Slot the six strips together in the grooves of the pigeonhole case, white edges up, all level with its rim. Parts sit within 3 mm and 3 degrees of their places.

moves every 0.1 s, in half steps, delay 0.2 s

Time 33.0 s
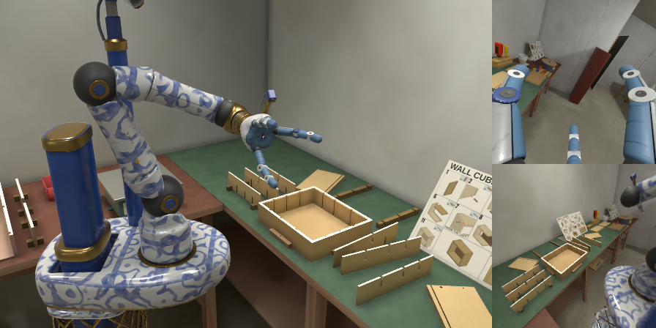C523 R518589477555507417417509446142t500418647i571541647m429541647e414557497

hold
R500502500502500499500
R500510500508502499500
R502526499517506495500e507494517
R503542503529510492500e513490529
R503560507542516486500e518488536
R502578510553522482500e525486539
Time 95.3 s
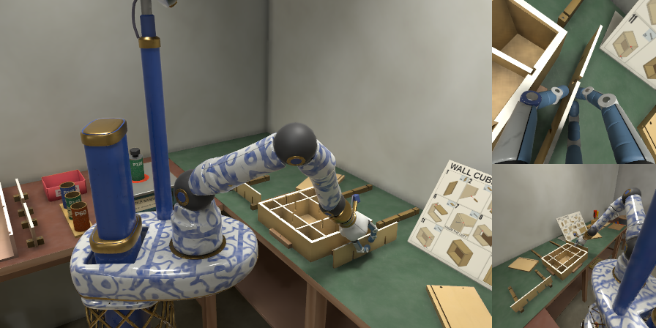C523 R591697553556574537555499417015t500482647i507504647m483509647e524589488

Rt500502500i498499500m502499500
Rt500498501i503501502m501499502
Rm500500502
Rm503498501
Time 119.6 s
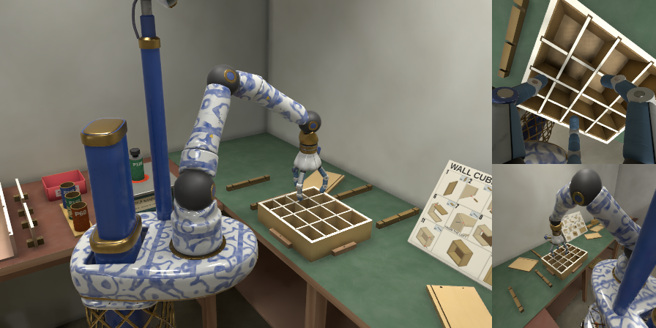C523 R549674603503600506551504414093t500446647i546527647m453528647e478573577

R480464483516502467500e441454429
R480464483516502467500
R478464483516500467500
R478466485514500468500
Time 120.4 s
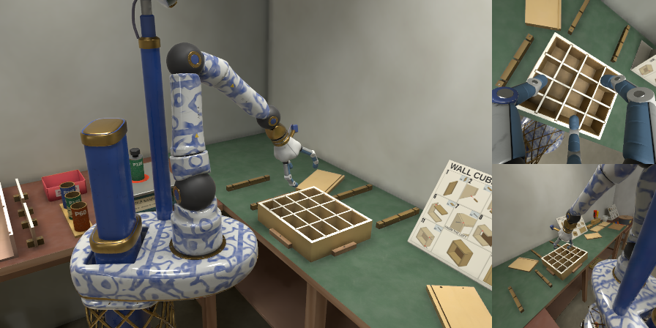C523 R541655597547584529552501414092t500446647i546527647m454527647e456554546

R497492497501500493500
R500496500501500497500
R500500500
hold
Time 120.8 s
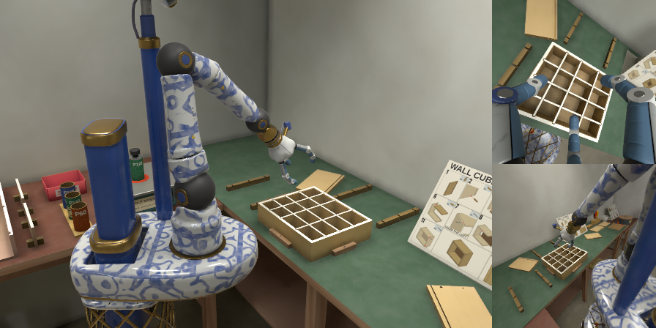C523 R540652596555577533552500414092t500446647i546527647m454527647e452553541

hold
hold
hold
hold
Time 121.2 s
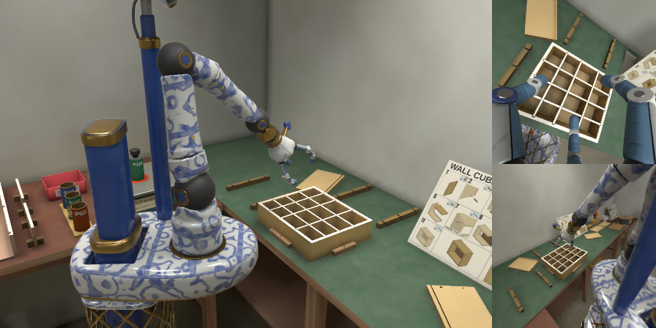C523 R540652596555576534552500414092t500446647i546527647m454527647e452553540

hold
hold
hold
hold
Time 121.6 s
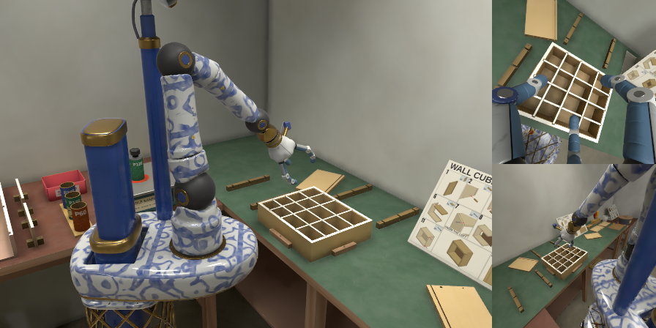C523 R540652596555576534552500414092t500446647i546527647m454527647e452553541

hold
hold
hold
hold
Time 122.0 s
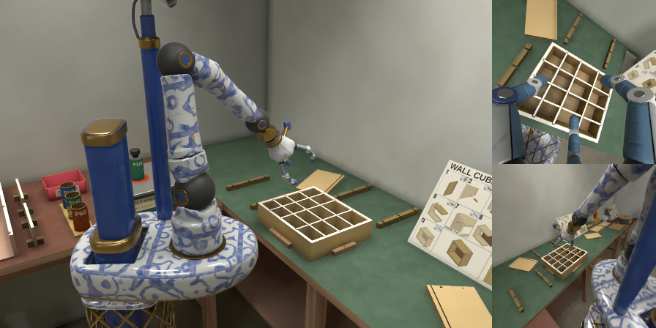C523 R540652596555576533552500414092t500446647i546527647m454527647e452553541

done
